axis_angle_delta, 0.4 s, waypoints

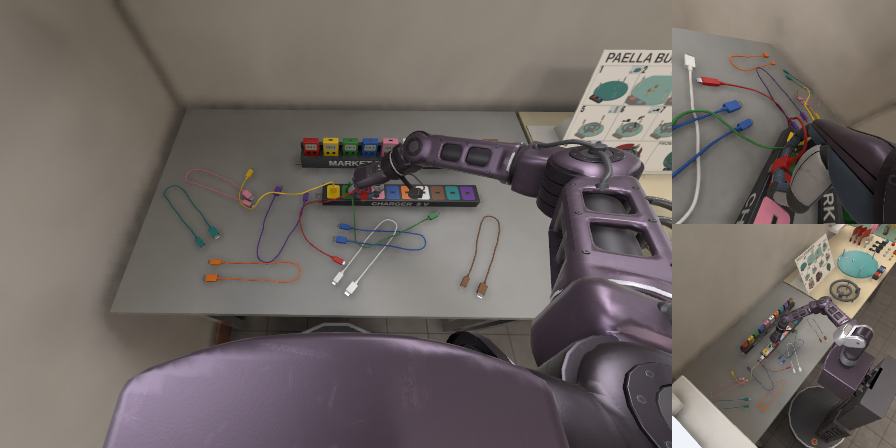R 493 -71 846, 6 5 -100, 1 100 5, 6, tips 15 25 90, 17 50 92, 6 38 53, -8 36 47, -18 35 43. Base. Head 0 63. Camera 115 -2 1431, 45 0 -89, 0 -100 0

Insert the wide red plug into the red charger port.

position: 0.0 0.0 0.5; rotation: 0.02 1.00 -0.01 1.2; gripper: 0.0; thumb: 0.1 0.9 -0.4; index: 0.0 -0.8 -0.4; middle: 0.0 0.0 0.0; ring: 0.0 0.0 0.0; little: 0.0 0.0 0.1
head: 0.1 -0.1
